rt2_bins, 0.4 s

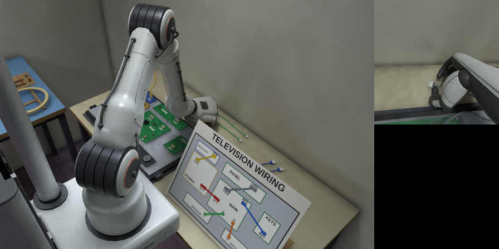R 633 344 15, 19 48 -86, 93 -36 0, 19, tips 24 38 154, 24 95 156, 9 62 105, -14 57 93, -31 56 84. Base. Camera -111 -494 967, 47 58 -67, 78 -63 0

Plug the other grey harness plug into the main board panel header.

0 128 133 123 128 128 130 220 128 128 128 128 128 128 128 128 128 128 128 128 128 128 128 128 128 128
